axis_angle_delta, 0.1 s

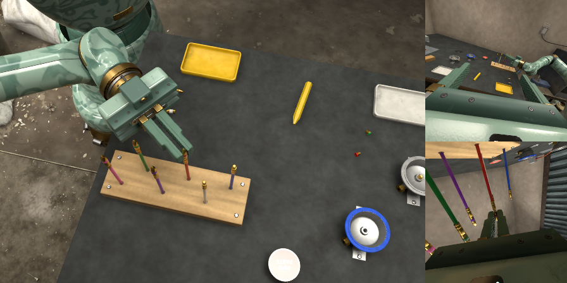R 673 -151 137, 100 6 1, -6 100 0, 7. L 454 259 241, 67 -74 -10, -74 -67 6, 110. Camera 861 -238 627, -32 24 -92, 60 80 0

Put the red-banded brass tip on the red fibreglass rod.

right position: 0.1 0.0 -0.2; rotation: -0.02 1.00 -0.09 3.2; gripper: 0.5
left position: 0.0 0.0 0.0
